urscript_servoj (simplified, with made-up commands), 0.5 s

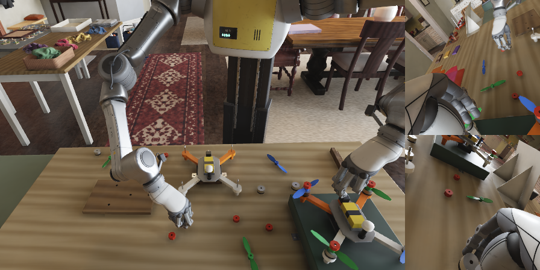R joints 55 29 -86 53 -57 34 106, 630 -37 859, 0 0 -100, 17 99 0, 19, tips 15 32 134, 27 66 136, 7 67 135, -11 44 67. L joints 61 94 -105 122 37 -9 39, 496 396 1039, 1 0 -100, -77 64 0, 31, tips 15 -27 134, 25 -74 135, 7 -74 135, -11 -44 71. Torso joints 917. Base. Camera 1029 220 1532, -74 -31 -59, -37 93 -3
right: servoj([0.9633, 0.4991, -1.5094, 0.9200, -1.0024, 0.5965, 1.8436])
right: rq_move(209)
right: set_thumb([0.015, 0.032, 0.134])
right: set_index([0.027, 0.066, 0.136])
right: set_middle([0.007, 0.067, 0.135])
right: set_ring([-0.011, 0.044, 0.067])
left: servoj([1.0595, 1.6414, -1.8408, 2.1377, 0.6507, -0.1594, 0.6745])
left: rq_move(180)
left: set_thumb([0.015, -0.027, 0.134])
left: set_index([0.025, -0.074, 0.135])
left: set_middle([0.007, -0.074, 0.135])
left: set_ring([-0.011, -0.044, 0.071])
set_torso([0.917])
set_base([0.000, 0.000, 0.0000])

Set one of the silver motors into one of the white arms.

right: servoj([1.0364, 0.7168, -1.5186, 1.3038, -1.0465, 0.8424, 1.6374])
right: rq_move(247)
right: set_thumb([0.017, 0.054, 0.127])
right: set_index([0.023, 0.053, 0.131])
right: set_middle([0.007, 0.058, 0.131])
right: set_ring([-0.011, 0.045, 0.061])
left: servoj([1.0601, 1.6415, -1.8419, 2.1368, 0.6517, -0.1582, 0.6734])
left: set_thumb([0.014, -0.027, 0.134])
left: set_index([0.025, -0.073, 0.135])
left: set_middle([0.007, -0.075, 0.135])
left: set_ring([-0.011, -0.044, 0.070])
set_base([0.000, 0.000, 0.0002])
